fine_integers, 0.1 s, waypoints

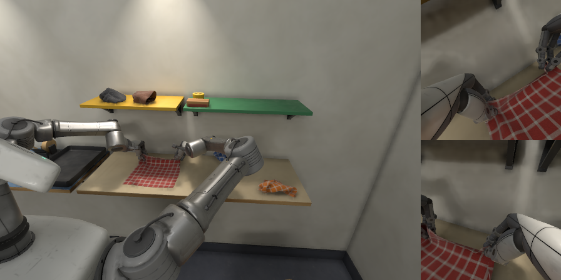R 808 -143 45, 22 50 -84, 97 1 26, 0, tips 18 45 134, 26 57 136, 7 59 136, -11 52 131. L 800 39 37, 24 -16 -96, -96 8 -26, 0, tips 18 -46 134, 27 -54 136, 4 -52 135, -11 -51 131. Base. Camera -193 -364 622, 91 4 -42, 5 -100 2
80784,-14317,4540,-19350,-20902,-7990,0,1766,4499,13368,2559,5729,13596,705,5905,13590,-1100,5159,13147,80040,3867,3730,-20292,22554,-4299,0,1786,-4634,13394,2655,-5438,13582,390,-5166,13495,-1134,-5117,13112,0,0,0

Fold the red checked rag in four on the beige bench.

82079,-14360,4204,-19317,-20851,-8035,0,1864,5985,12765,2256,4570,13143,627,5349,13350,-1102,5244,13148,81185,3880,3385,-20565,22752,-3906,0,2185,-8093,11528,1892,-3220,12469,556,-4113,12900,-1134,-5140,13123,54,2,4
